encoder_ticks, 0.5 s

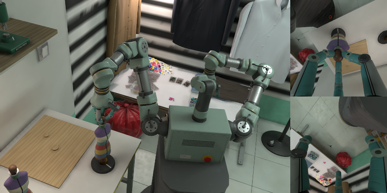R joints 116 29 -86 114 -101 117 138, 380 -95 169, 0 0 -100, 0 100 0, 142, tips 0 -82 147, 71 41 147, -71 41 147. L joints 149 13 33 114 -120 -107 -134, -48 438 314, 0 1 -100, -98 20 0, 22, tips 0 18 146, 17 -10 146, -16 -10 146. Torso joints 172. Base. Camera -988 294 1191, 79 -3 -62, 3 -100 8
3373,2381,1067,3350,896,3380,3617,142,0,-82,147,71,41,147,-71,41,147,3743,2195,2420,3340,688,833,521,22,0,18,146,17,-10,146,-16,-10,146,172,0,0,2048

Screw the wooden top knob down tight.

3373,2381,1067,3350,896,3380,3618,142,0,-82,147,71,41,147,-71,41,147,3756,2181,2441,3350,665,862,420,6,0,-4,133,-11,6,127,11,6,127,172,0,0,2048
